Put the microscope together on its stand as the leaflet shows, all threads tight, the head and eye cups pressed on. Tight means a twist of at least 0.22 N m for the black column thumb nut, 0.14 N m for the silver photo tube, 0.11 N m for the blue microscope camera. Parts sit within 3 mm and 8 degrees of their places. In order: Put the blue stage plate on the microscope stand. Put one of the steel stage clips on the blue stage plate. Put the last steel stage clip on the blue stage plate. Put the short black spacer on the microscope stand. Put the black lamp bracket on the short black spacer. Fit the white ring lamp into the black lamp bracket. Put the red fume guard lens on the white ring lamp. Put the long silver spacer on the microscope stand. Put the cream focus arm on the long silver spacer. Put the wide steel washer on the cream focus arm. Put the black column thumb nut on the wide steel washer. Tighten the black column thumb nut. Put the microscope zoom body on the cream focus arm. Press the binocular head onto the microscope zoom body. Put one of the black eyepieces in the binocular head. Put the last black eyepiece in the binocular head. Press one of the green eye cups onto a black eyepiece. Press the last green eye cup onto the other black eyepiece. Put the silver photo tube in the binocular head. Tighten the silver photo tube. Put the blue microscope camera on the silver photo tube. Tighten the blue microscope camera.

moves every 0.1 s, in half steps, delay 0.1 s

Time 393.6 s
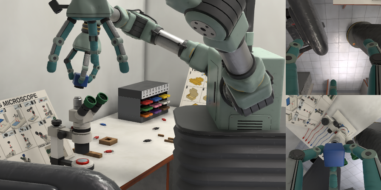C512 R450565617479598494594519473043t500470646i528516646m477513645e495524682 L476533482501600500499500600142t500582647i571459647m429459647e538504468

R503514503499500502500
R504528506499500504500
R502536505499500504500
R503528503
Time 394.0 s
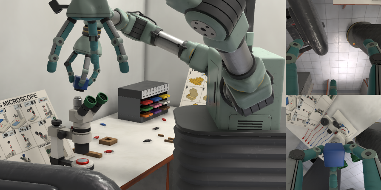C512 R450568617478597493594520473043t500470646i528516646m477513645e494526683 L476533482501600500499500600142t500582647i571459647m429459647e538504468

R502518501
R500510500
R498502499
R494500498
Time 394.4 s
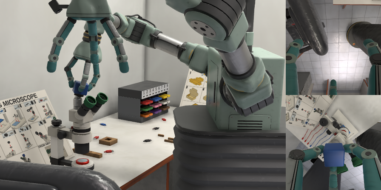C512 R450572617477597493594520473043t500470646i528516646m477513645e494529684 L476533482501600500499500600142t500582647i571459647m429459647e538504468

R493498497501500496500
R490498498503500493500
R490498498504500484500
R490500498506500479500i480483490m514492494
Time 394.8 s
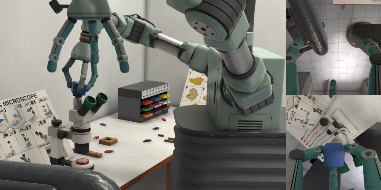C512 R449572617480598494595517473043t500470646i528516646m478513645e493529682 L476533482501600500499500600142t500582647i571459647m429459647e538504468

R490502498508500475500
R494502498507500477500
R497502501504500484500
R503500503503500493500
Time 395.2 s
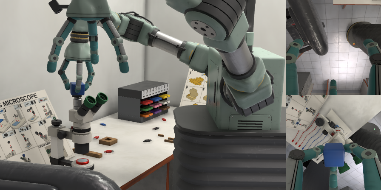C512 R447572616495600498596504474043t500470646i529516646m478513645e491526675 L476533482501600500499500600142t500582647i571459647m429459647e538504468

hold
hold
hold
R505500504500514500500
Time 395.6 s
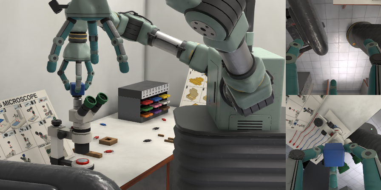C512 R447572616497600500596503474043t500470646i529515646m478512645e490526673 L476533482501600500499500600142t500582647i571459647m429459647e538504468

R505500504501530498500
R504500506501540496500
R503500503500546496500t501517494i479484489m513493495
R503500503499570497500
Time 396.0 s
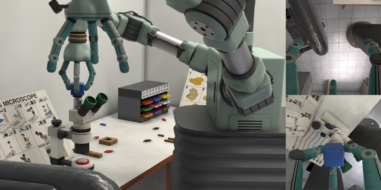C512 R447573617498600501590502457043t500470646i529515646m478512645e490526673 L476533482501600500499500600142t500582647i571459647m429459647e538504468

R504500501498596499500
R503498503499614502500
R501498503499620502500
R502498505500622500500
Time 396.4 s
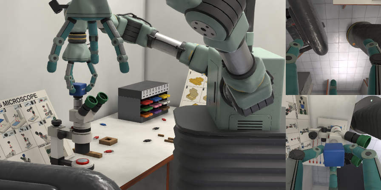C512 R448573617499600501552501415043t500470646i528516646m477513645e489528672 L476533482501600500499500600142t500582647i571459647m429459647e538504468

R502498505498622499500
R503496503499622502500
R503496503499622502500
R504496501499622502500
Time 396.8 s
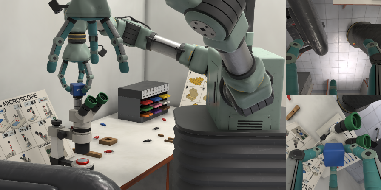C512 R447573617499600501479501402043t500470646i528516646m478513645e488531672 L476533482501600500499500600142t500582647i571459647m429459647e538504468

R504496501497616501500
R502496501497580501500
R502496501500540500500
R502496501500510500500
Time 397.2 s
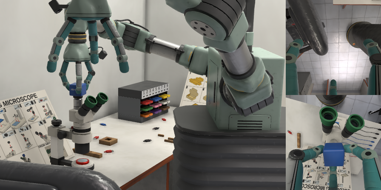C512 R448573617499600500426500432043t500470646i528516646m478512645e487534672 L476533482501600500499500600142t500582647i571459647m429459647e538504468

Rt501517494i479483489m512493495
hold
Rt501513495i484487492m509495496
Rt500505499i494495498m503498499
Rt500499500i501500500m500501500
R502498501t500498500i502501500m498501500
Rt500497500i503501500m497502500
R504496501t500497500i503502500m496502500
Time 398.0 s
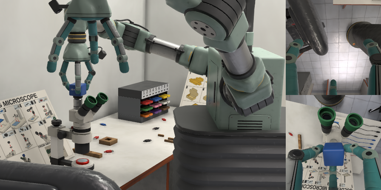C512 R447573617499600501425500434047t500467647i530517646m476513646e487534672 L476533482501600500499500600142t500582647i571459647m429459647e538504468

R506492502500494500500t500490500i508505500m488507501
R506492502500456500500t500490500i506504501m489507501
R506496502500412500500t500494500i504503500
R503498503500382500500m496503500
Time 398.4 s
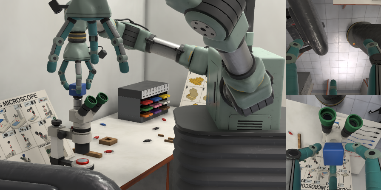C512 R448572617499600501430500428064t500459647i536520646m467518646e487533672 L476533482501600500499500600142t500582647i571459647m429459647e538504468

R503498503500372500500m498502500
R503498503502370501500
R504496501503370499500e504486495
R504498501503370499500
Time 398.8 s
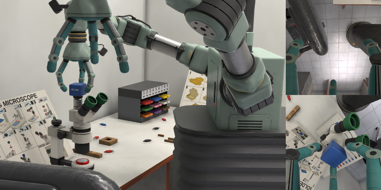C512 R448572617499600500498500400069t500457647i537521646m463521647e489529673 L476533482501600500499500600142t500582647i571459647m429459647e538504468

R504498501501370498500
R503498503500370500500
R503498503500372500500
R504496501500372500500
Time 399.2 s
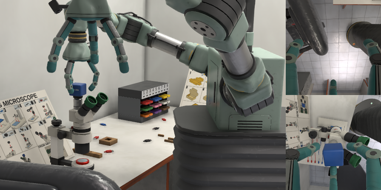C512 R448572617499600501571501430070t500457647i537521646m463521647e490526672 L476533482501600500499500600142t500582647i571459647m429459647e538504468

R504498501503370499500
R502496501502370501500
R501498503500370500500
R503498503500370500500
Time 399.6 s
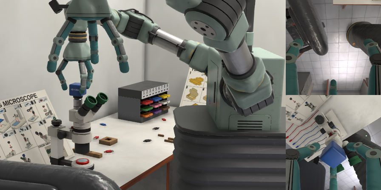C512 R448572617499600501600501502070t500457647i537521646m463521647e491523672 L476533482501600500499500600142t500582647i571459647m429459647e538504468

R503498503500370500500
R503498503503370499500
R504500501503370499500
R504498501500370500500
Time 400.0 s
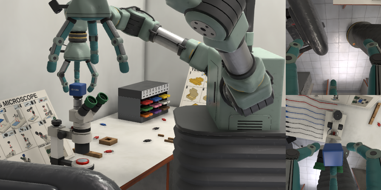C512 R448572617499600501568500574070t500457647i537521646m463521647e492520672 L476533482501600500499500600142t500582647i571459647m429459647e538504468

R504498501500370500500
R501498503500370500500
R501498503503370499500
R501498503501370498500
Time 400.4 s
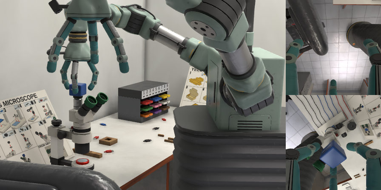C512 R448572617499600501493499600070t500457647i537521646m463521647e493518672 L476533482501600500499500600142t500582647i571459647m429459647e538504468

R503496503501370498500
R503498503500370500500
R503498503500378500500t500504500i497498500m504498500
R503498503500416500500t500505500i496498500
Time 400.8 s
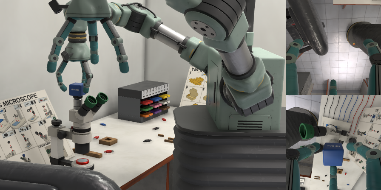C512 R448572617499600501423499564070t500457647i537521646m463521647e494517671 L476533482501600500499500600142t500582647i571459647m429459647e538504468

R503498503500458500500t500505500i496498500m504497500
Rt500504500i496498500m504498500
Rt500504499i496497499m505497499
Rt500502500i498499500m502499500
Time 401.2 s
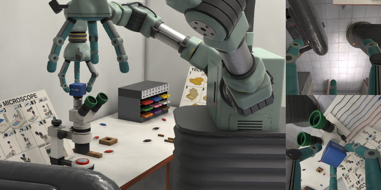C512 R448572617499600500405499532060t500462647i533519646m467519647e494516671 L476533482501600500499500600142t500582647i571459647m429459647e538504468

Rt500505500i497498500m504498500
Ri497498501m504498501
Rt500504500i496498500m504498500
Rt500505500i501501500m504497500
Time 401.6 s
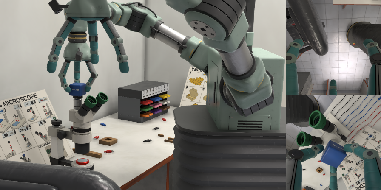C512 R448572617499600500405499532051t500467646i531518646m471517647e494516671 L476533482501600500499500600142t500582647i571459647m429459647e538504468

Ri501501500m501499500
Rt500504500
R502498501500524500500t500502499i494497498m505498498
R502498501500568500500t500504498i490494497m509495497
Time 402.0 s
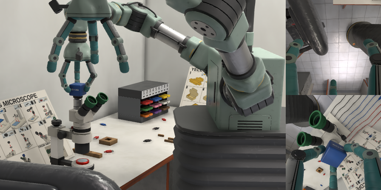C512 R448572617499600500405499532049t500471647i531518647m473516647e494516671 L476533482501600500499500600142t500582647i571459647m429459647e538504468

R501498503500608500500m508496497e491514496
R501496503499628502500i492496499
R501496503499634502500
R502498501499634502500i492498499m507498498
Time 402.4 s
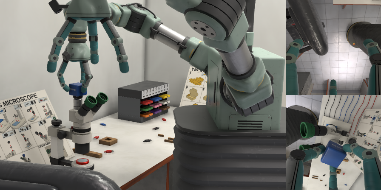C512 R448572617499600501435499576046t500471646i530516646m474514646e493517671 L476533482501600500499500600142t500582647i571459647m429459647e538504468

R504498501497634501500t500505499i492498498
R501496503497634501500
R501496503497634501500
R501496503499634502500
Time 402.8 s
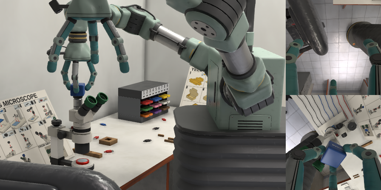C512 R448572617499600500512500599046t500471646i529516647m473514646e493519672 L476533482501600500499500600142t500582647i571459647m429459647e538504468

R503496503499632502500
R503496503499632502500
R503496503497634501500i493496498m509498498
R503498503498634499500e490522498
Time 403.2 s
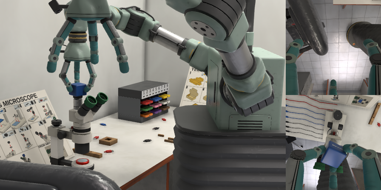C512 R448572617499600501581501559046t500472646i529517647m473515647e492521672 L476533482501600500499500600142t500582647i571459647m429459647e538504468

R503498503498634499500
R503496503500634500500
R503496503499634502500
R501496503499632502500
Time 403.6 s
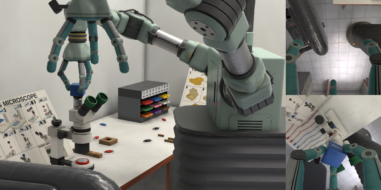C512 R448572617499600500598501480046t500472646i529516647m473516647e491524672 L476533482501600500499500600142t500582647i571459647m429459647e538504468

R504496501497632501500t500503499i492498498m509496497
R504496501498632499500
R504498501498634499500
R504496501500634500500
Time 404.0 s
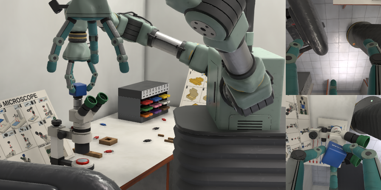C512 R448572617499600500552501415046t500472646i529516647m473516647e490527673 L476533482501600500499500600142t500582647i571459647m429459647e538504468

R504496501499634502500e488526493
R504496501499632502500i491498498
R504496501497632501500
R503498503497632501500
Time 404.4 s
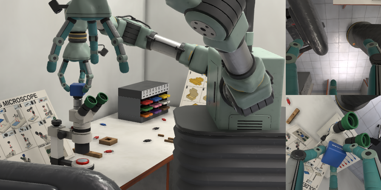C512 R448572617499600501472501404046t500472646i529516647m473516647e488531672 L476533482501600500499500600142t500582647i571459647m429459647e538504468

R503498503497610501500
R503496503500566500500
Ri491499498
hold
